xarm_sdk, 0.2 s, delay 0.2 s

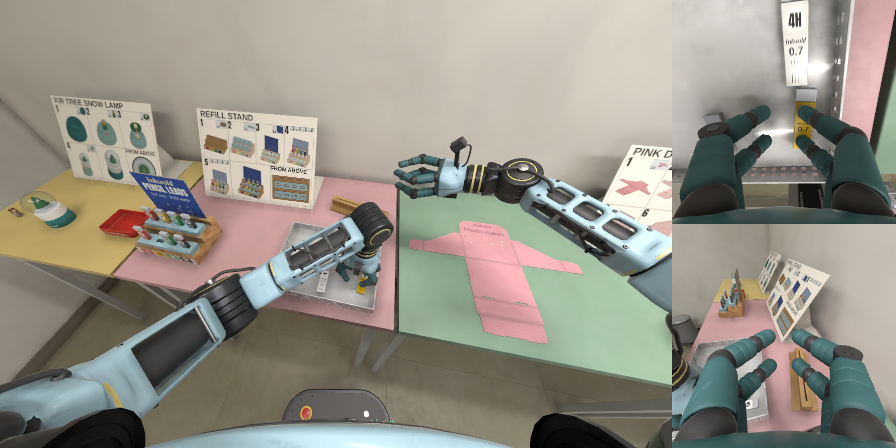R 575 -159 249, 43 86 -26, 90 -43 5, 16, tips 19 -16 131, 19 16 131, -19 16 132, -19 -16 131. L 423 -54 29, 3 6 -100, -33 -94 -7, 27, tips 19 22 131, 19 -22 131, -19 -22 131, -19 21 131. Base. Head 1 49. Camera 130 -2 584, 65 1 -76, 1 -100 0
right.set_servo_cartesian([574.6, -158.6, 248.7, 169.3, -74.8, 74.6])
right.set_gripper_position(121)
right.move_thumb(18.7, -16.2, 131.1)
right.move_index(18.6, 15.9, 131.0)
right.move_middle(-18.6, 16.4, 131.6)
right.move_ring(-18.6, -16.2, 130.8)
left.set_servo_cartesian([422.9, -54.3, 29.0, -176.2, -0.5, -19.3])
left.set_gripper_position(207)
left.move_thumb(18.9, 21.6, 131.0)
left.move_index(18.6, -21.8, 131.0)
left.move_middle(-18.6, -21.9, 131.1)
left.move_ring(-18.6, 21.5, 130.8)
base.move(0.0, 0.0, 0.0)
head.move(0.5, 49.3)

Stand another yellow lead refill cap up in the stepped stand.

right.set_servo_cartesian([574.9, -158.4, 248.7, 169.2, -74.7, 74.7])
right.set_gripper_position(123)
right.move_thumb(18.7, -16.9, 131.1)
right.move_index(18.6, 16.7, 131.0)
right.move_middle(-18.6, 16.5, 131.6)
right.move_ring(-18.6, -16.3, 130.8)
left.set_servo_cartesian([427.3, -30.8, 25.4, -175.7, -0.4, -19.2])
left.set_gripper_position(212)
left.move_thumb(17.9, 22.4, 131.0)
left.move_index(18.6, -21.6, 131.1)
left.move_middle(-18.6, -21.7, 131.2)
left.move_ring(-18.6, 22.6, 131.8)
base.move(-0.1, 0.1, 0.0)
